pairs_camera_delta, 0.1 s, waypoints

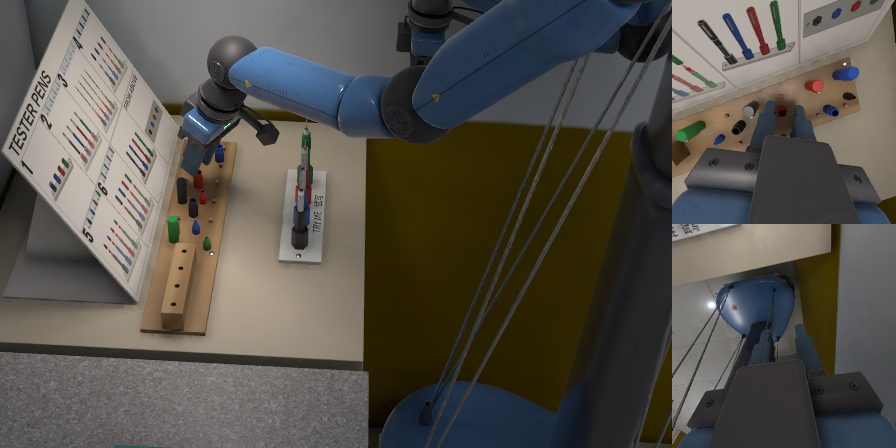R 134 -212 1677, -6 75 66, 3 -66 75, 30. L -219 -100 1654, -33 58 75, 52 -54 66, 24. Base. Camera 1943, 5 -75 -66

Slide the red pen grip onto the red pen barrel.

R: position x=+0 y=+0 z=+0 rotation rx=-0.3 ry=+0.5 rz=-0.5 | L: position x=-1 y=+18 z=+16 rotation rx=+0.0 ry=+0.2 rz=+0.2 | base forward=+0 left=+0 turn_left=+0.0
